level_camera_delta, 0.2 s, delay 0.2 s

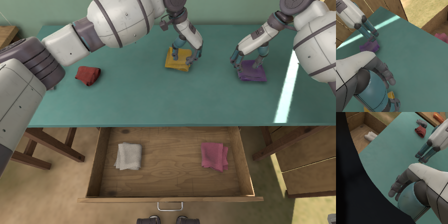R 332 502 506, 26 97 0, -97 26 1, 35, tips 21 31 153, 30 85 155, 6 85 154. L 63 506 555, -24 97 9, -96 -25 10, 35, tips 22 -30 153, 30 -85 154, 6 -86 154. Base. Head 0 60. Camera 1439, 0 87 50, 100 0 0

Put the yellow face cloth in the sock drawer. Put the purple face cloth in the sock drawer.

R520519558501500500501t500500500i500500500m500500500 L529520570502501500501t500500500i500499501m500500500 B500500500 E500501
